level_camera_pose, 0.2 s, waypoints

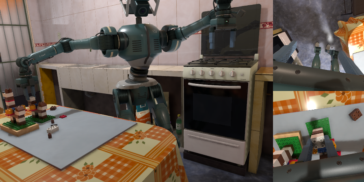R -645 274 1155, 1 100 1, 49 -1 87, 30. L 402 37 972, 0 100 0, -93 0 -37, 110. Base. Camera 411, -1 23 97, 100 6 0
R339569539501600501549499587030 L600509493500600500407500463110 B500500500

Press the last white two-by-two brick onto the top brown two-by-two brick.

R339570539501600501549499587000
